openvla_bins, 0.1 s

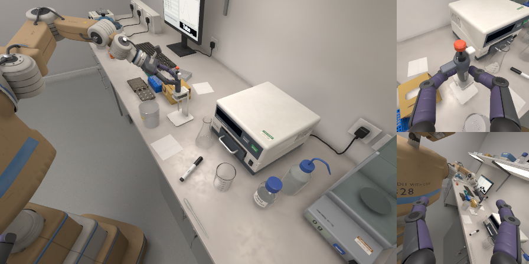R -240 139 173, -28 -67 68, 89 -46 -8, 126, tips 0 -74 146, 0 74 147. L -97 -220 808, 79 38 48, 5 75 -66, 19, tips 0 17 145, 0 -18 146. Camera 679, 6 -67 -74

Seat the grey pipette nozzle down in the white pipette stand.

128 128 128 128 128 128 255 128 128 128 128 128 128 128 128 128 128 128 128 46 128 130 128 128 126 128
